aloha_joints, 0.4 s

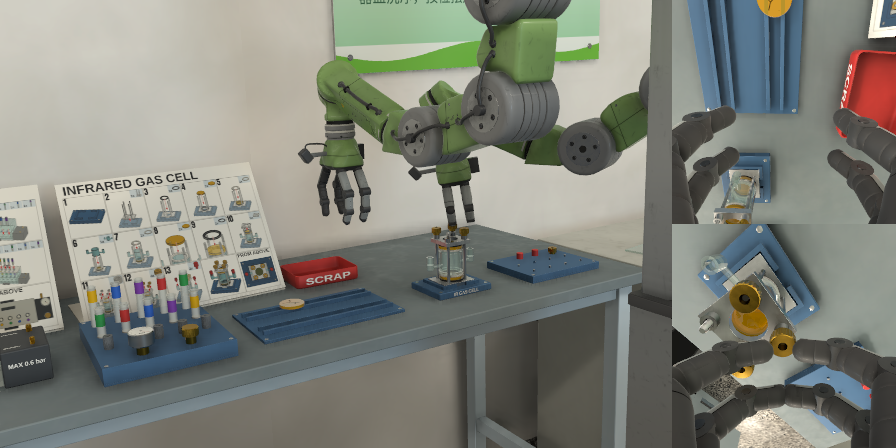R joints -27 16 26 70 100 165 164, 493 -7 132, -8 -12 -99, 83 -56 0, 12, tips 19 -14 131, 18 14 131, -18 6 130, -18 -6 130. L joints 4 6 56 50 122 146 -63, 561 232 180, 0 0 -100, 100 -1 0, 74, tips 19 45 146, 18 -45 147, -18 -45 146, -18 45 146. Torso joints 830. Base. Camera -702 881 467, 87 -44 -21, -46 -89 -5
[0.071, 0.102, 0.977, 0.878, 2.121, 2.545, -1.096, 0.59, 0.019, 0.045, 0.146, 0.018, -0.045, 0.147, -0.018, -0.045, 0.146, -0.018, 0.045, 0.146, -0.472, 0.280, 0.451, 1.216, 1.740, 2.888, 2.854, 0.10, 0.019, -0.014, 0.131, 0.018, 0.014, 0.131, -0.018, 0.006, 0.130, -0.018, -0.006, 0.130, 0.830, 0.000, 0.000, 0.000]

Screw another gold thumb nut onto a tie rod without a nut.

[0.071, 0.101, 0.978, 0.879, 2.121, 2.546, -1.097, 0.59, 0.019, 0.045, 0.146, 0.018, -0.045, 0.147, -0.018, -0.045, 0.146, -0.018, 0.046, 0.146, -0.485, 0.243, 0.499, 1.206, 1.824, 2.745, 2.523, 0.14, 0.019, -0.018, 0.131, 0.018, 0.017, 0.131, -0.018, 0.008, 0.130, -0.018, -0.008, 0.130, 0.830, 0.000, 0.000, 0.000]
